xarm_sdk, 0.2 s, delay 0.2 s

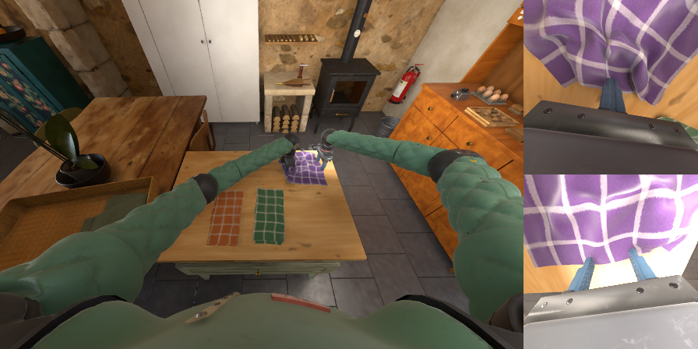R 890 -362 800, 0 -1 -100, 99 17 0, 62. L 851 -151 800, 0 0 -100, -98 -20 0, 0. Base. Head 0 50. Camera 145 -6 1608, 64 0 -77, 0 -100 0
right.set_servo_cartesian([890.2, -362.2, 799.6, -179.8, 0.3, 99.8])
right.set_gripper_position(483)
left.set_servo_cartesian([850.9, -151.4, 800.1, 179.9, -0.1, -78.4])
left.set_gripper_position(0)
base.move(0.0, 0.0, 0.0)
head.move(-0.1, 49.9)

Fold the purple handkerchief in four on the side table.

right.set_servo_cartesian([889.6, -362.0, 792.3, -179.8, 0.3, 99.8])
left.set_servo_cartesian([850.7, -152.0, 792.5, 179.9, -0.1, -78.4])
